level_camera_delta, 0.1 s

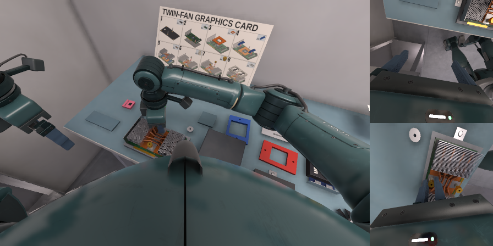R -79 420 286, 0 100 0, 6 0 -100, 15. L -321 307 189, 0 100 0, 88 0 -47, 110. Base. Head 0 54. Camera 476, 0 81 58, 100 0 0

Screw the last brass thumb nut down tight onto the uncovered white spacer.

R500500500500500500515 L500500500 B500500500
